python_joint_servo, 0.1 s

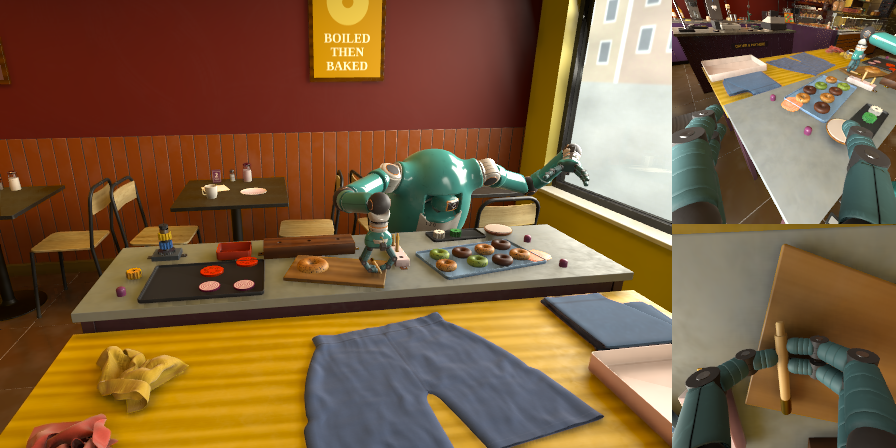R joints 87 71 -39 69 -101 103 -73, 600 -419 877, 1 1 -100, -2 -100 -1, 7, tips 0 -14 129, 12 10 130, -12 11 130. L joints -11 59 82 118 -51 75 -121, 341 435 1089, 72 -61 -32, -64 -77 1, 126, tips 0 75 145, 12 -74 147, -12 -74 147. Torso joints 373. Base. Camera 1900 -804 1514, -93 17 -33, 19 98 0
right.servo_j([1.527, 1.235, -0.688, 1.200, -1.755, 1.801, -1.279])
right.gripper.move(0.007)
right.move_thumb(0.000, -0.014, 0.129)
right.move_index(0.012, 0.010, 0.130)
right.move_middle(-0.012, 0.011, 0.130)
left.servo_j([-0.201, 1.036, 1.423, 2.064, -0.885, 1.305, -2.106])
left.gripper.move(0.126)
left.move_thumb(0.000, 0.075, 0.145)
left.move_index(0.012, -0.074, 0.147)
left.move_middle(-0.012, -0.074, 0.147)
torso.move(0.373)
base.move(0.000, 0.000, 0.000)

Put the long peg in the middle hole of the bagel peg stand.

right.servo_j([1.542, 1.238, -0.688, 1.197, -1.752, 1.814, -1.279])
right.gripper.move(0.000)
right.move_thumb(0.000, -0.009, 0.127)
right.move_index(0.012, 0.007, 0.129)
right.move_middle(-0.012, 0.007, 0.129)
